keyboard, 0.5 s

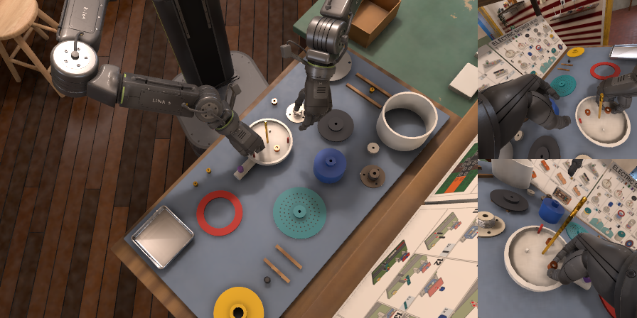R -62 1008 440, 12 98 13, 73 0 -69, 6, tips 13 26 104, 13 51 105, 5 38 53, -8 35 47, -18 35 43. L 50 886 453, -35 94 -5, -16 -1 99, 24, tips 13 -14 105, 12 -65 106, 5 -36 62, -8 -34 56, -18 -32 50. Base. Camera 1904, -10 92 37, 99 11 0

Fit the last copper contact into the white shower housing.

R> a2 r25 z17 thumb 0 -13 0 index 0 13 0 middle 0 -1 4 ring 0 -1 4 little -1 -1 2 L> a35 f73 w82 j1 x1
